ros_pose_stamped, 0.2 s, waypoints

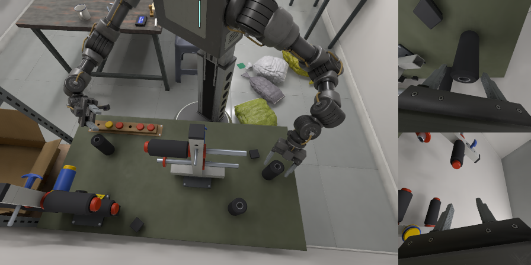R 622 -9 293, 4 92 39, -73 -24 64, 52. L 272 609 119, 57 6 -82, -10 99 1, 81. Base. Camera 651 505 884, -35 -29 -89, -64 77 0
right_pose: {position: {x: 0.6221, y: -0.0085, z: 0.2931}, orientation: {x: -0.205, y: 0.514, z: 0.760, w: 0.341}}
right_gripper: {position: 0.0523}
left_pose: {position: {x: 0.2720, y: 0.6092, z: 0.1186}, orientation: {x: -0.048, y: 0.953, z: 0.018, w: 0.298}}
left_gripper: {position: 0.0810}
base: {forward: 0.0000, left: 0.0000, turn_left: 0.000}

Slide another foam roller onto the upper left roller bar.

right_pose: {position: {x: 0.6220, y: -0.0086, z: 0.2931}, orientation: {x: -0.205, y: 0.514, z: 0.760, w: 0.341}}
left_pose: {position: {x: 0.2717, y: 0.6085, z: 0.0994}, orientation: {x: -0.048, y: 0.953, z: 0.018, w: 0.298}}
